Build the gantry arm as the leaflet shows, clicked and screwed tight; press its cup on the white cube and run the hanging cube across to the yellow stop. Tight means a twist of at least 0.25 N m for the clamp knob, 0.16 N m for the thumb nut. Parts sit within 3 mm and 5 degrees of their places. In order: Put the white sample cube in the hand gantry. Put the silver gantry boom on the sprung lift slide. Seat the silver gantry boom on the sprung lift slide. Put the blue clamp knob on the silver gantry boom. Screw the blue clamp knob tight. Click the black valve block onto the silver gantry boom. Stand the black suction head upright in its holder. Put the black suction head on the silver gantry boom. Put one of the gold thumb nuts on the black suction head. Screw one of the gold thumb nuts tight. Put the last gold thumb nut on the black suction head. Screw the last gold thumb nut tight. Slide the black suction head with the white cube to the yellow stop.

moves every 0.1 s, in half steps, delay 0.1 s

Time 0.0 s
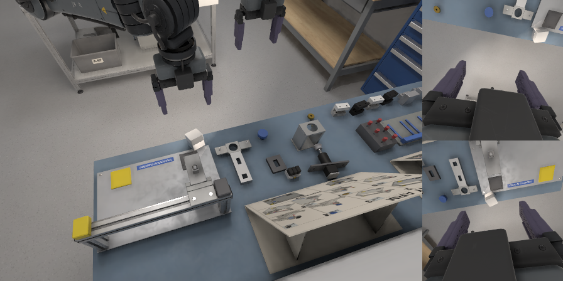C555 R484597345500600500405500470094e405552388 L529591398500600500405500470094e487547477

hold
R486500504
R463502513
R437506522
R419508528
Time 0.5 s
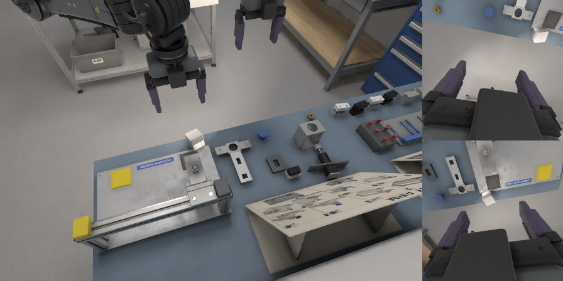C555 R477598348500600500405500470094e398554392 L529591398500600500405500470094e487547477

R410508532
R406508534
R406508534
R408508532
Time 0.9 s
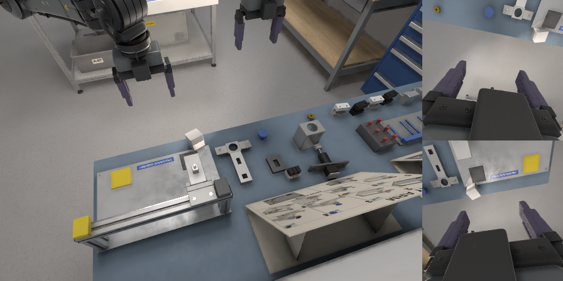C555 R454600356500600500405500470094e379557401 L529591398500600500405500470094e487547477

R408508532
R406508534
R406508534
R408508532
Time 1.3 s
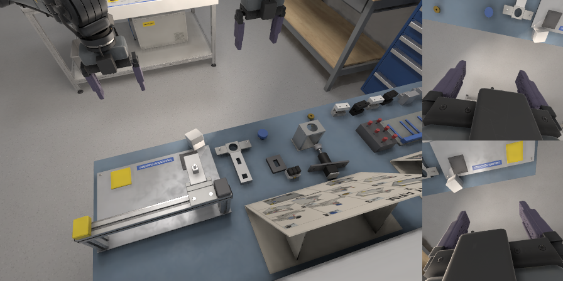C555 R433601363500600500405500470094e362554414 L529591398500600500405500470094e487547477

R408508532
R409508531
R423506526
R444504520
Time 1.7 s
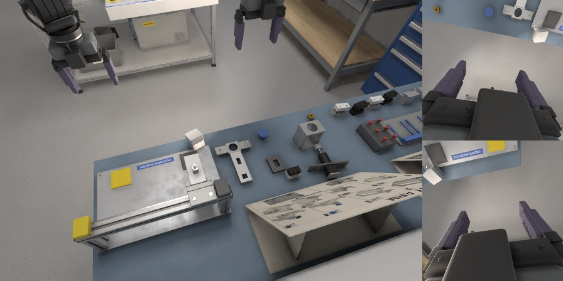C555 R417603369500600500405500470094e349546429 L529591398500600500405500470094e487547477

R468502510
R487502502
hold
R500500500
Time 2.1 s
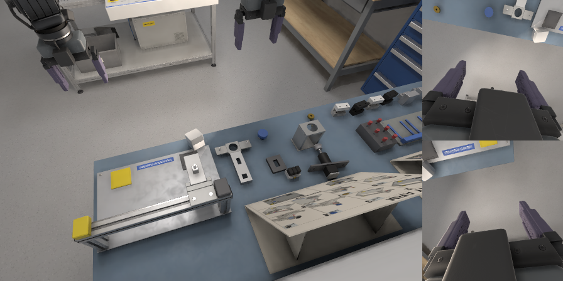C555 R412603370500600500405500470094e347544433 L529591398500600500405500470094e487547477

hold
L497502500
L488508498501500498500
L474518497501500496500e510492519
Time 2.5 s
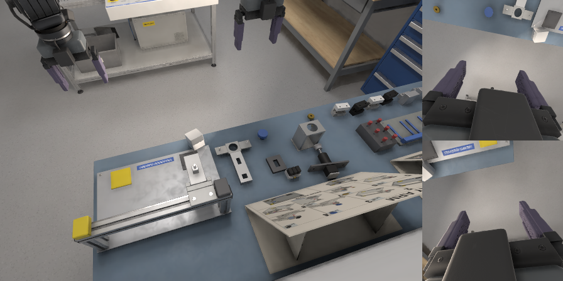C555 R412603370500600500405500470094e347543432 L528592398501600500405501470094e487547478

L454526495501500496500e511486530
L433534499e515480538
L421536504e516476540
L416536510499500502500e512478539
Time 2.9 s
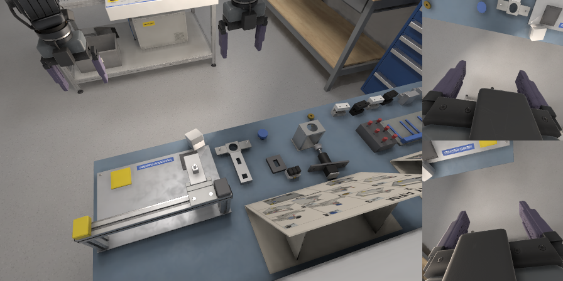C555 R412603370500600500405500470094e347543432 L513600398503600501405503470094e492543485

L423528514499500504500
L443518512498500506500
L472508505
hold
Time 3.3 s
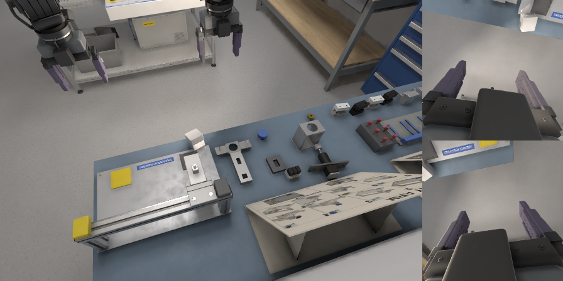C555 R412603370500600500405500470094e347544432 L503603400501600500405501470094e495540490

L498500499
hold
hold
B503503500
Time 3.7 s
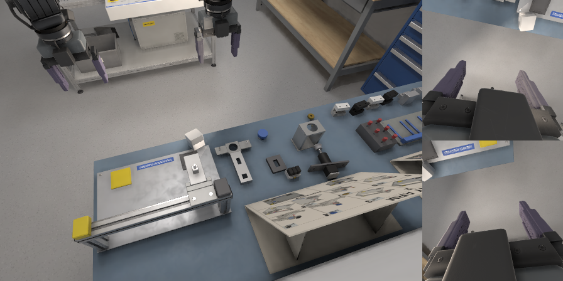C555 R412603370500600500405500470094e347544432 L503603400500600500405500470094e494540490

B512510500
B524519500
L505498497 B534528500
B541534500
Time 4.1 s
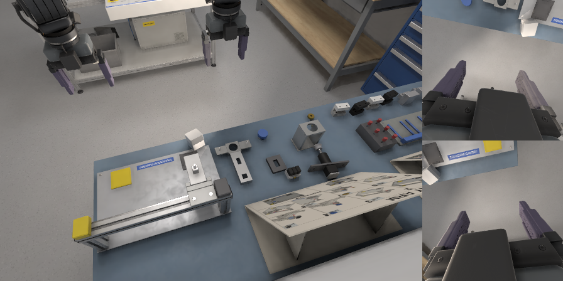C555 R425603362500600500405500470094e357544426 L515603392500600500405500470094e504540484

B544536499
B544536499
B541533500
B533527500
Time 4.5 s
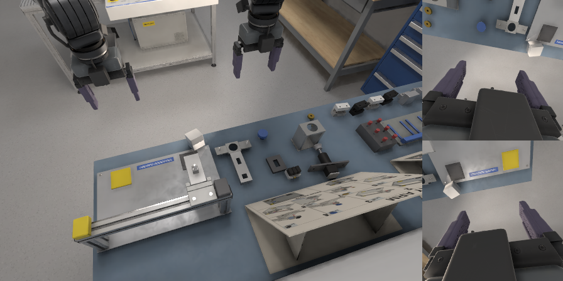C555 R443603350500600500405500470094e377544413 L534603380500600500405500470094e525540470

B523519500
B512509500
hold
hold
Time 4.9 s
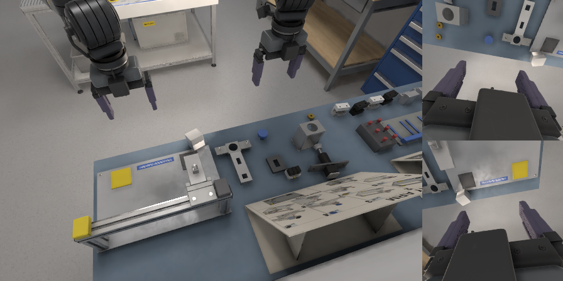C555 R450603345500600500405500470094e384544408 L540603375500600500405500470094e532540465

hold
hold
hold
hold
R500506500 L500506500
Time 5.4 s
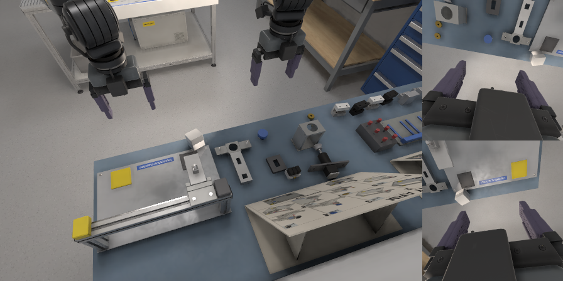C555 R450603346500600500405500470094e384544408 L540603376500600500405500470094e532540466

R500520500e500518500 L500520500e500518500
R500532500e500536500 L500532500e500536500
R500536500e498542499 L500536500e500542500
R500530500e498534499 L500530500e500532500
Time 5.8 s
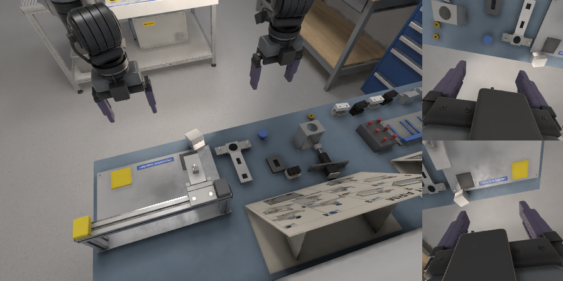C555 R450609346500600500405500470094e384550408 L540609376500600500405500470094e532546466

R500516500e500518500 L500516500e500518500
hold
hold
hold
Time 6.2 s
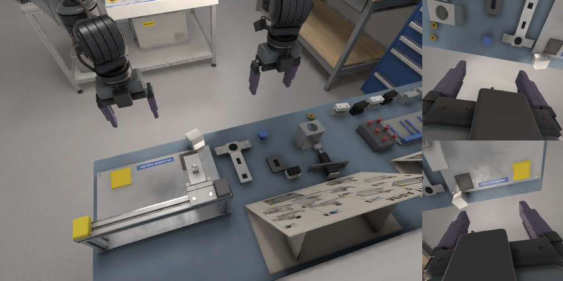C555 R450611346500600500405500470094e384552408 L540611376500600500405500470094e532548466

hold
R514522512497516497476
R531544526494536495500
R542562538494552492500
R552572544493562489500
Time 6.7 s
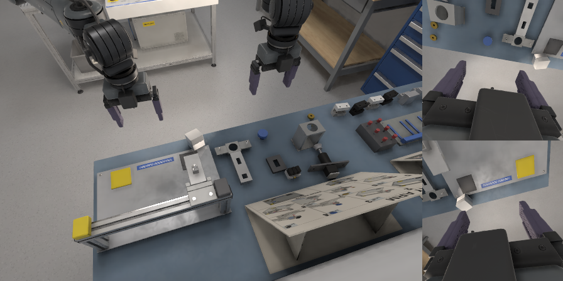C555 R455620351503600496400503493075e379552401 L540611376500600500405500470094e532548466

R555578549493566486500
R554578548492566485500
R554578551493566484500
R555578549494564482500
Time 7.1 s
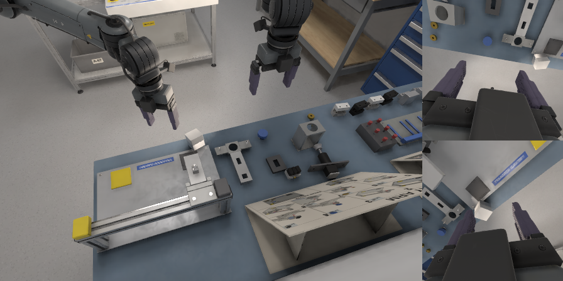C555 R467637361509599487410514542070e384555397 L540611376500600500405500470094e532548466

R554576551497564482500
R552572547498560480500
R542560538499548483500
R529542527499536489500
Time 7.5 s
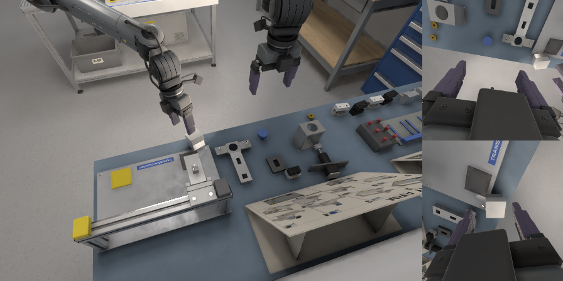C555 R477651370515597481436524573070e400556412 L540611376500600500405500470094e532548466

R515520513500518494500
R503506505500504497500
hold
hold
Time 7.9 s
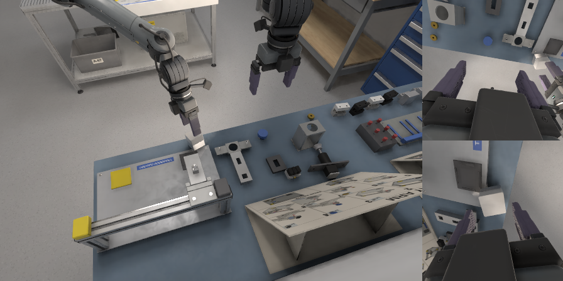C555 R480655372516596479446527580070e403556414 L540611376500600500405500470094e532548466

R505516497498500499500
R506532492497500497500
R506538490497498497500
R505536491
